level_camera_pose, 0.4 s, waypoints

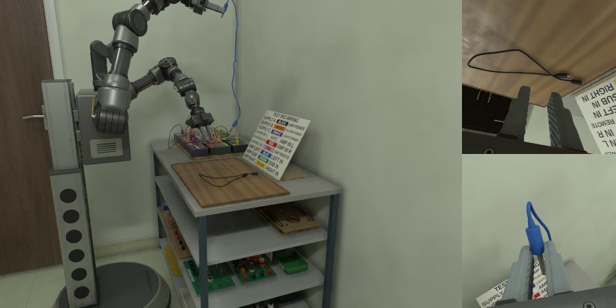R -36 -225 1492, 94 34 -6, -6 -1 -100, 14. L -106 328 1537, 40 81 -44, 78 -4 62, 22. Base. Camera 501, 0 26 97, 100 0 0
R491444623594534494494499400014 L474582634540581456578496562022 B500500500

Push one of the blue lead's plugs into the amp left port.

R491444623594535494494499400000 L474582634540581456578495562022
